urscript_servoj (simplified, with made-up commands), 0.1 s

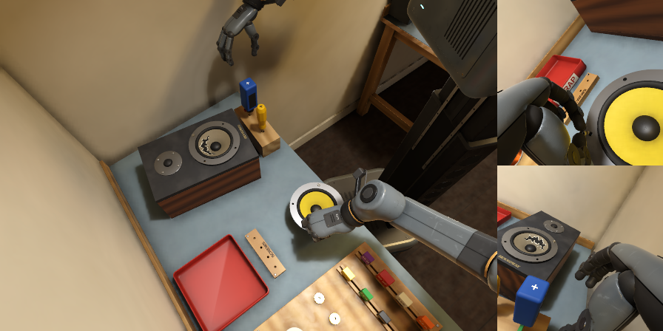R joints -10 39 2 123 52 -64 5, 494 -296 273, 2 25 -97, 96 26 9, 64, tips 17 6 123, 27 87 125, 6 87 125, -16 87 121. L joints 29 72 -94 116 -18 -49 110, 393 220 98, 1 1 -100, -100 2 -1, 0, tips 17 -36 108, 25 -54 109, 6 -44 67, -13 -41 60. Torso joints 861. Base. Camera 558 442 928, -2 -48 -87, -98 19 -9
right: servoj([-0.1768, 0.6843, 0.0370, 2.1489, 0.9114, -1.1223, 0.0813])
right: rq_move(84)
right: set_thumb([0.017, 0.006, 0.123])
right: set_index([0.027, 0.087, 0.125])
right: set_middle([0.006, 0.087, 0.125])
right: set_ring([-0.016, 0.087, 0.121])
left: servoj([0.5000, 1.2490, -1.6386, 2.0215, -0.3136, -0.8553, 1.9274])
left: rq_move(255)
left: set_thumb([0.017, -0.036, 0.108])
left: set_index([0.025, -0.054, 0.109])
left: set_middle([0.006, -0.044, 0.067])
left: set_ring([-0.013, -0.041, 0.060])
set_torso([0.861])
set_base([0.000, 0.000, 0.0000])

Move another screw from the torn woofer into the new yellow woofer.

right: servoj([-0.1760, 0.6844, 0.0367, 2.1480, 0.9115, -1.1225, 0.0813])
right: set_thumb([0.017, 0.007, 0.124])
right: set_index([0.027, 0.087, 0.124])
right: set_middle([0.006, 0.088, 0.125])
right: set_ring([-0.016, 0.086, 0.121])
left: servoj([0.4914, 1.2295, -1.6366, 1.9959, -0.3222, -0.8500, 1.9327])
left: set_thumb([0.018, -0.038, 0.107])
left: set_index([0.025, -0.052, 0.108])
left: set_middle([0.006, -0.044, 0.068])
set_base([0.000, 0.000, -0.0002])
